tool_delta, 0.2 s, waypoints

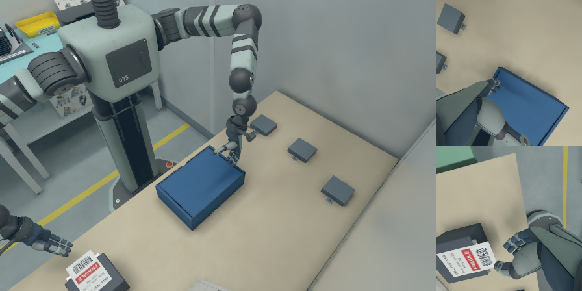R -417 812 289, 89 40 -24, -33 90 29, 28, tips 13 18 104, 17 59 105, 4 60 105, -10 61 102. L 21 729 551, -66 57 -50, -46 -82 -34, 81, tips 13 31 89, 18 -110 89, 4 -110 91, -11 -111 88. Base. Camera 1710, 1 76 65, 100 -2 0

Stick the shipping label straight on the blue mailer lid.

R500510515504501499497t500503500i500498500m500499500r499498500 L500500500t500500500i500500500m500500500r500500500 B500500500
